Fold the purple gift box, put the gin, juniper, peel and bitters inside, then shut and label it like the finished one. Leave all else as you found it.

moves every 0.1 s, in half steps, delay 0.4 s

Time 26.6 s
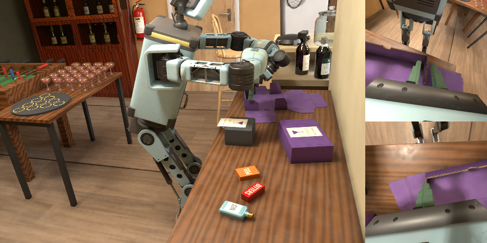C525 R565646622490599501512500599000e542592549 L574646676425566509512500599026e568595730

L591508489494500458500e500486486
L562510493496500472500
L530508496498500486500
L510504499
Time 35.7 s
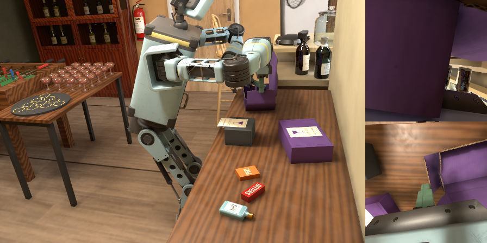C525 R575632611500600500512500599000e538584543 L594651674589544489512500599002e565590745

R502532512
R501538510502500500518
R501546506
R501550504498500500500
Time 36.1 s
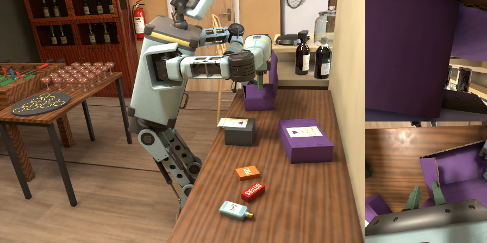C525 R576632622500600500512500599037e544584553 L594651674589544489512500599002e565590745

R500556498494500501500
R501556496490500501496
R501554490484500502500
R498552486480500503489e512510525
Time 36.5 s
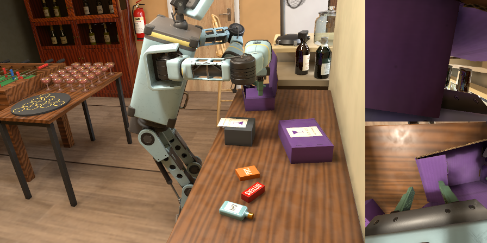C525 R576640624500600501512499599062e545588553 L594651673589544489513500599002e565590745

R497544482482498503500
R499530482486498502500
R500516488492500501500
R501510492494502501460
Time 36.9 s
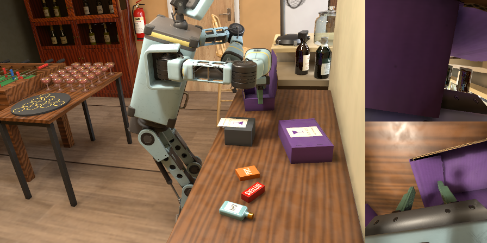C525 R576651623499600493512507599058e546593556 L594651673589544489513500599002e565590745

R501508492496500501460
R500506488496500501462
R499508490
hold
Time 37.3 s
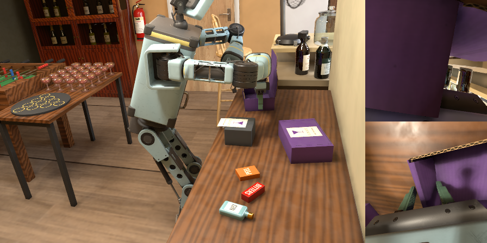C525 R576657621498599485511516598045e547594559 L594651673589544488513500599002e565590745

hold
R499510496482500503500
R499510496470500504500 L505510505
R499512496464502505500
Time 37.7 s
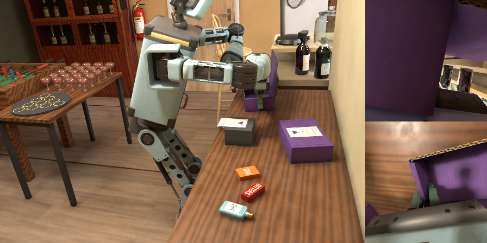C525 R576657620499599486511514598014e547594558 L594651673589544488513500599002e565590745

R499512496464502505520
R500508498474500504500
R500496500490500501500
R500474502508500499500
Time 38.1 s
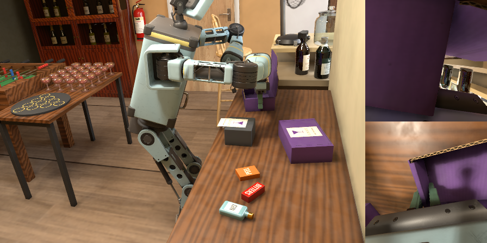C525 R576657620498598480511520597017e548593561 L594651673589544488513500599002e565590745

R501462504520500497500
R503450508526500498500
R503446508528502498500e482478458
R501450506518500499500
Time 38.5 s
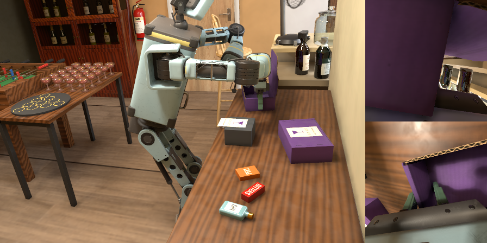C525 R576658620497596471511529595036e550593565 L594651673589544488513501599002e565590745

R501460506506500499464
R503480506
R503500504
R502514502
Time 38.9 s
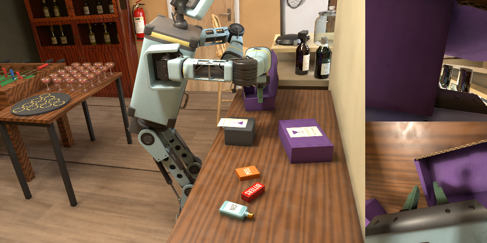C525 R576647621499599489512511599036e546589557 L594651673589544488513500599002e565590745

R500522500 L505510503502498500528
R500526500
R500528500 L501504504
R500528498500500502500 L479470511501496510500
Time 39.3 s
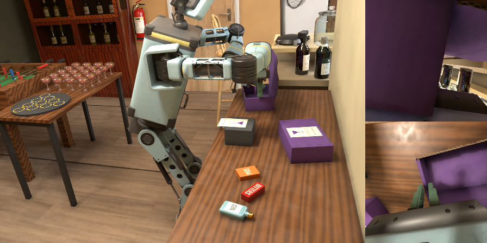C525 R576642622500600491512509599006e546587556 L594651673589544488513501599002e565590745

L461438522505496523470e488444530
L467448549508498543500e466426572
L479480576509498561500e443434605
L489498593508498570500e428452614
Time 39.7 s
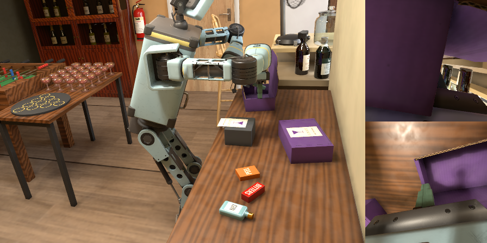C525 R576645622500600491512509599000e546589556 L593650674588546489513500599030e565589746

L494508598506500570500e424466600
L500514599506500566500
L507522600505500562500
L508546584505500562500
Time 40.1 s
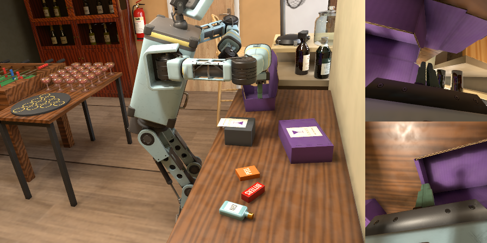C525 R576645622500600492512508599000e546589556 L586642686567574494511499599000e554575766

L509564561505500560500
L505570534504500540500
L502564512502500516500
L500550500e513514490
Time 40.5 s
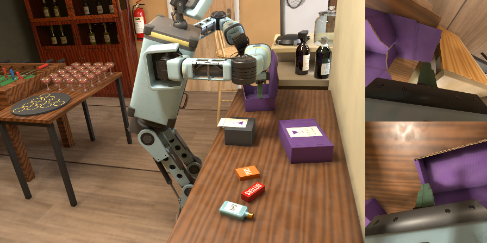C525 R576645622500600491512509599000e546588556 L586646708524597498511500599000e543575778

L501534496
L504518497
hold
hold
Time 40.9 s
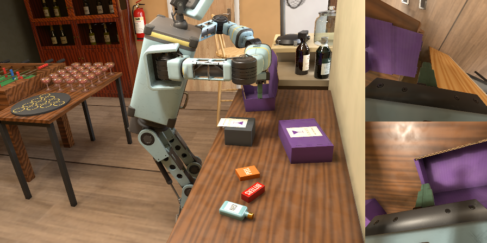C525 R576645622500600491512509599000e546588556 L586659715500600500510500599000e546580776

hold
R500520498 L496502488
R500514498 L491500479500498500500
R500512498 L495500477
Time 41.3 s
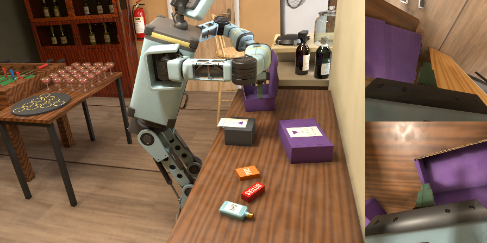C525 R576645622500600491512509599000e546589556 L586663714500600500511500599000e547581775

L499498480
L500490488
L499480490
L500470488
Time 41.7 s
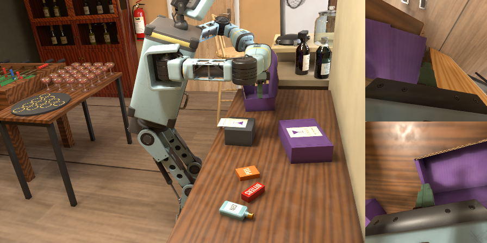C525 R576644622499600491512509599000e546589556 L585663711500600500510500600000e549581774

L500462486
L499450482
L499442476e501468492
L497438468
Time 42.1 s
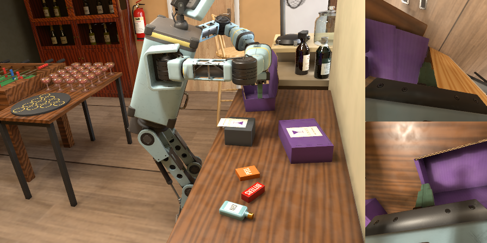C525 R576644622499600491512509599000e546589556 L585660710500600501509499600000e549580773

L498438460
L497442452
L496448442500502500500
L495458436
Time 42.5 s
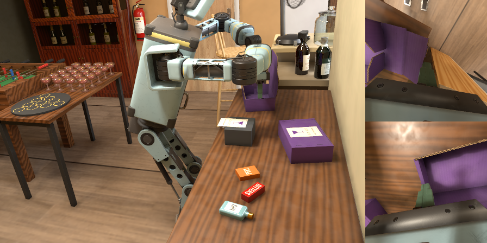C525 R576644622499600491512509599000e546589556 L584647706500600500510500600000e549574772

L494468430e526472446
L494480428
L494488428500500500510
L495496436
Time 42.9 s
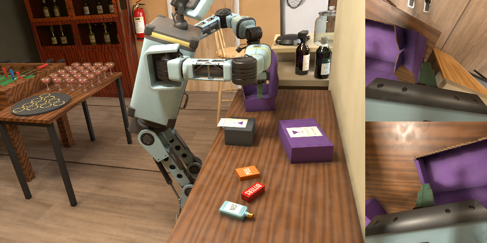C525 R576644622499600491512509599000e546589556 L583637696500600501510499599000e552569766

L496502446498500502529
L499512464
L499518480500500500526
L500528486
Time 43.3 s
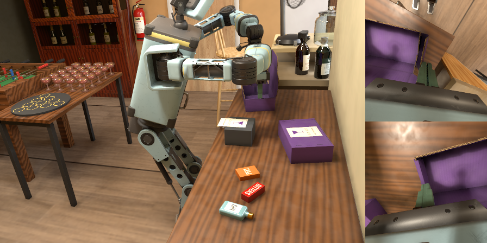C525 R576644622499600491512509599000e546589556 L582632680501600501510499599009e557565754

L500538486498500500518e508512487
L501546494
L502550498500500500500
L500558502504500499500
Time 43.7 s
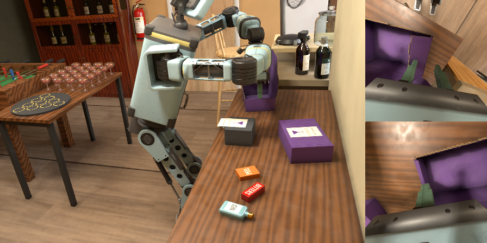C525 R576644622499600491512509599000e546589556 L581635674500600501510499600050e561565747

L501558504510500499496
L501554508516500500500
L502554514520500499491
L503546518520500499500e510508468
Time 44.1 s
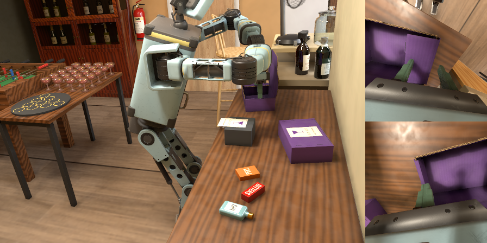C525 R576644622499600491512509599000e546588556 L581646672500600501510499600062e563571744

L503534520516500500500
L502520512
L501512510504500499500
L501510510504500499460
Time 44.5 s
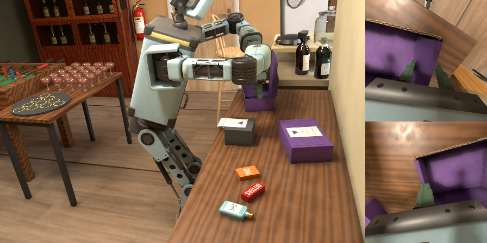C525 R576644622499600491512509599000e546588556 L581657674501599514510486599050e566574737

L501508510504500501460
L502506514504500501462
hold
hold
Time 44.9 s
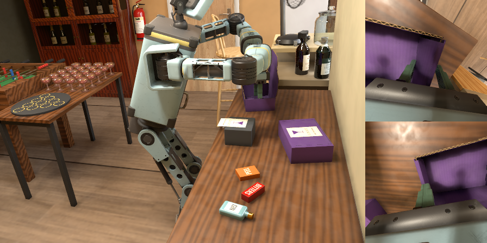C525 R576644623500600492511508599000e546588556 L581659674502599515510484598038e566574736

L501508504
hold
L501508504512500500500
hold
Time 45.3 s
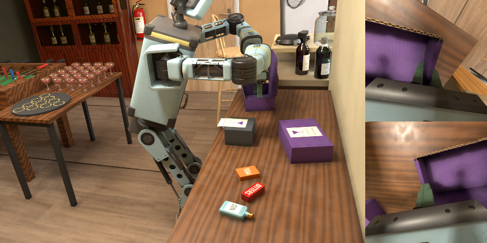C525 R576644623500600492511508599000e546589556 L581659676502599513510487599014e566575738

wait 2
L501510504522500499500
L501514506532500497500
L501516506538500498500
L501516506536500499520
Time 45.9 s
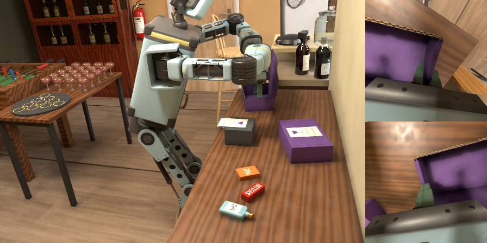C525 R576644623500600492511508599000e546589556 L581659676502599512510488599013e566575739

L501510504
L500500500512500500500
L501478494492502499500
L501460494480500501500
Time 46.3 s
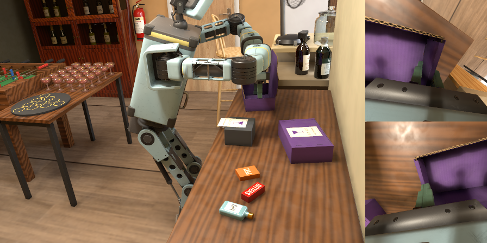C525 R576644623500600492512508599000e546589556 L581659676503597526509474596024e567574731

L501446494474500502500e484472555
L503442492472500502500
L501448492482500503500
L501460494494500501464
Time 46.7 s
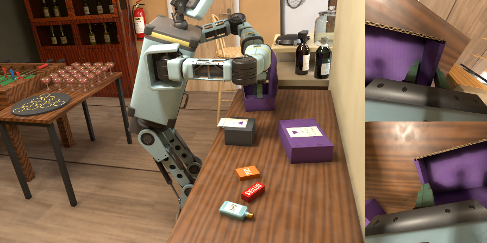C525 R576644623499600492512508599000e546589556 L581655676502597522510478597036e566573734

L501480494
L501500496
L502516498
L500522500
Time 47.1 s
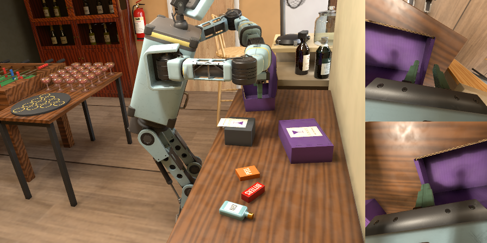C525 R576644623499600492512508599000e546589556 L581644674501600509510491599032e563568742

L500526500
L500530500
L500532502
L500530502
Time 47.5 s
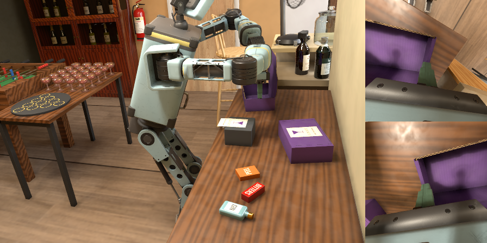C525 R576644623499600492512508599000e546589556 L581645674502600509510491599000e564569741

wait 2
R499490496 L500502502
R496470488498500502540 L499476508e493482507
R479458453500504498540 L486466540e478472544
R455460416501506496540 L469472577
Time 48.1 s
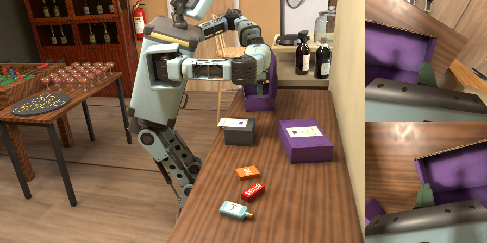C525 R576644623500600492512508599000e546589556 L581646674502600509510491599000e564569741

R444466397499506496540e429480403 L461486595
R444468397499508496536e420478407 L466486596
R446470395500508498500 L468488596
R448476394500508498500 L465490594
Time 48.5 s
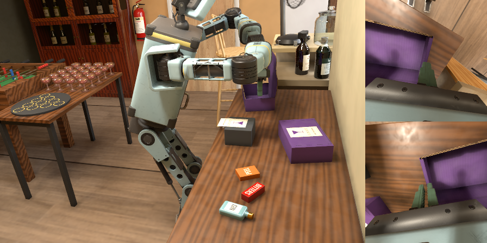C525 R573638615500600492513508599023e540585546 L579641680501600509510491599000e560566750

R454484390499508496500 L466488596e429510583
R459500387499508496500 L463490594e423512580
R463510384500508498500 L467488590
R465518384500508498500 L471490581
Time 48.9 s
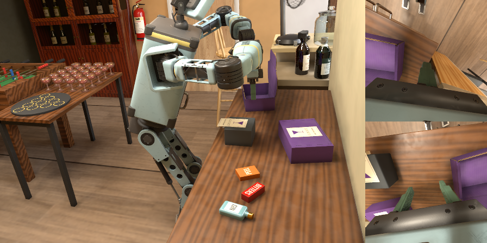C525 R562632596503600492518508598066e526583531 L572638698501600508510492599000e551566766

R469518385499506496500 L482494553
R469518385499506496500 L492498525
R469520383499508496500
R468520381499508496500
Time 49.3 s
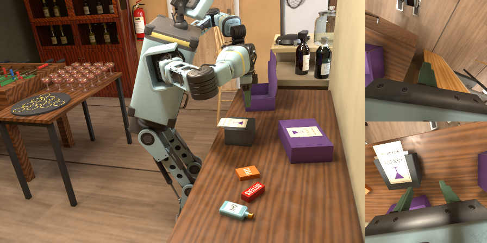C525 R553631571505600492524506597066e501584516 L565635719501600508510492599000e534569785

R469516385499508496500
R469516385499508496500e420506506
R469518385499508496500e430512508
R469518385499508496500
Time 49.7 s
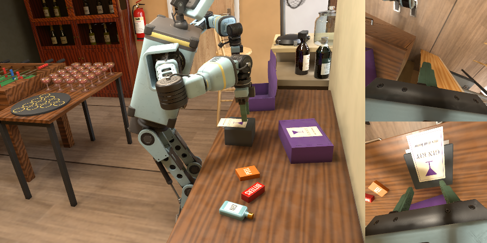C525 R545635545508599492530505595066e475588511 L562634726501600508510492599000e526573790

R469518383499508496500
R467518384499508496500
R469516385499508496500
R469516385499506496500e484504504
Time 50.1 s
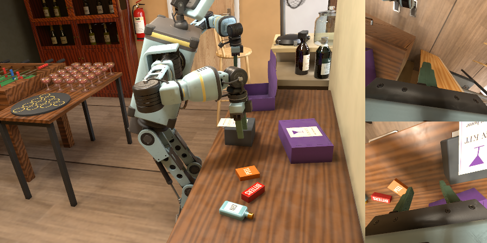C525 R537639517511599492536504593066e453590513 L562634726501600509510491599000e527573790

R469518383499506496500e492506503
R469518383499508496500e508504497
R469518385497508496500e516500496
R471514385497508494500e523502493
